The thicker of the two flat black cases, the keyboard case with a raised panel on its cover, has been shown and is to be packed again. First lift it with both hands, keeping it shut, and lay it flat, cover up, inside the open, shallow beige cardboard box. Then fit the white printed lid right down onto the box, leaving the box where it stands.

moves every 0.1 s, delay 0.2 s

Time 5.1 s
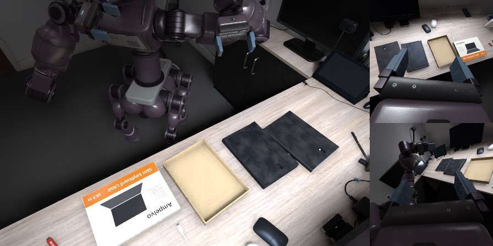C551 R441597437597508475474537411094e350665431 L541609414515550414401505486094e584639500

hold
R505507498500500501500 L504507495
R514519495500500502491 L511517488500500500496
R525533491500501503500 L519529478
R533544489500501504493 L525539471500500500493
R537550488500501505500 L528545467
R539552487500501506492 L529547466500500500497
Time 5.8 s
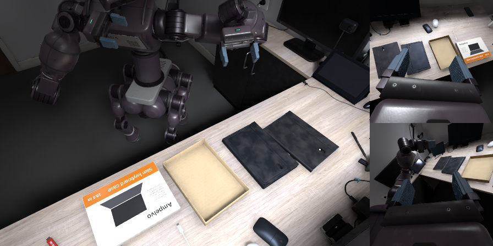C551 R450610433596512474472536411078e354673434 L548620406514550415401505486087e583645504

R539553487500501507500e510514508 L529547466e496518499
R539553487500501507493e514519511 L530547466500499500497e497517495
R538553487500501507500 L530547467503496501500e498512488
R539553488500501507500 L530548467507493503500
R538552487499501507500 L530547467509490505500
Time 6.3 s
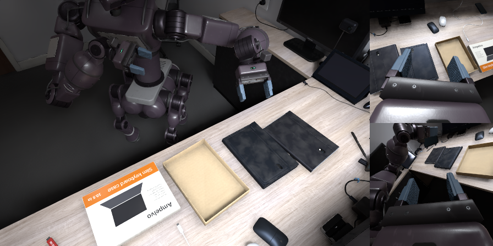C551 R468635427594522473467533411063e360682439 L561642390515550415401505485081e581652504

R538553486500501506500 L530548468511488505500
R538553486500501506500 L530548468512487506500e502495465
R538553487500501507497 L530547468512486506500e500497461
R538553486500501507500 L530548469512486506500
R538552486500501506500e525504505 L529547469511487506500
